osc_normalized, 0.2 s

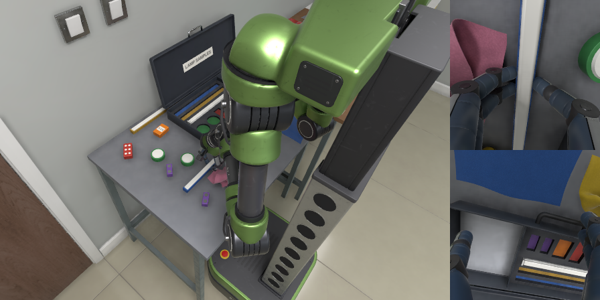R 362 -369 951, 0 0 -100, -34 94 0, 126, tips 0 -75 146, 12 74 147, -12 74 147. L 315 65 820, 0 0 -100, 100 1 0, 17, tips 0 17 145, 12 -17 147, -12 -17 147. Base. Camera -124 614 1761, 36 -52 -77, -78 -62 5

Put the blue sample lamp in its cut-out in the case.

[0.000, 0.000, 0.000, 0.000, 0.000, 0.000, -1.00, 0.000, 0.000, 0.000, 0.000, 0.000, 0.000, 0.000, 0.000, 0.000, -0.001, 0.001, 0.085, 0.000, 0.000, 0.000, 0.97, 0.000, 0.000, 0.000, 0.000, 0.000, 0.000, 0.000, 0.000, 0.000, 0.000, 0.000, 0.000]
